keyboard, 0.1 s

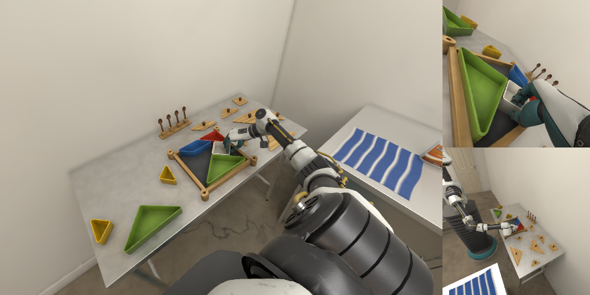R 41 625 583, -31 95 3, -94 -31 12, 3, tips 15 37 124, 24 55 126, 6 55 126, -10 43 55, -22 42 51. Base. Head -40 46. Camera 1530, 0 72 69, 100 0 0

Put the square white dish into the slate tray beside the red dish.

> a1 r6 z11 ring 0 0 2 little 0 0 2
